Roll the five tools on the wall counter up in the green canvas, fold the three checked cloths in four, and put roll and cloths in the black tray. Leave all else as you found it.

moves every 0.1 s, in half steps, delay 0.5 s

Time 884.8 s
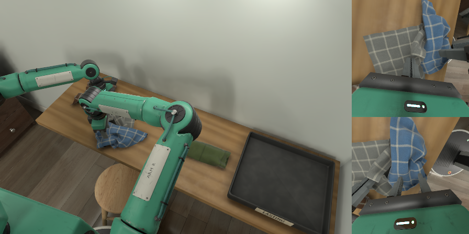C554 R424719394500600500507500400043e503639350 L426722424527591469457483411002e328662398

R492534503502504499500
R492532501500506500500
R494530500
R496524501500504500500
R498518501
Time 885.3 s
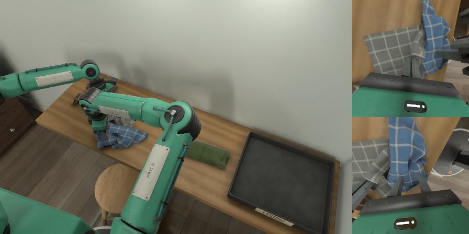C554 R423721394500600500505500400043e502640351 L426722424527591469457483411002e328662398

R497512499500502500500
R499508498
hold
hold
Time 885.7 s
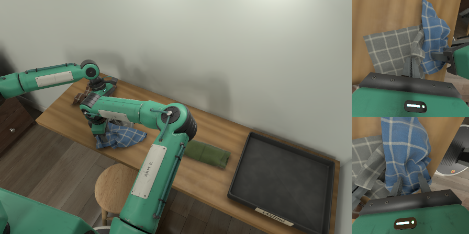C554 R422729395500600500502500400043e500644352 L426722424527591469457483411002e328662398

hold
R499504498501500502492
hold
hold
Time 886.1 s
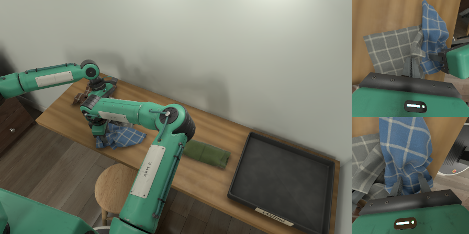C554 R421731395500600500500500400043e499646353 L426722424527591469457483411002e328662398

hold
R499506498500500500494
hold
R501504497500500500493
hold
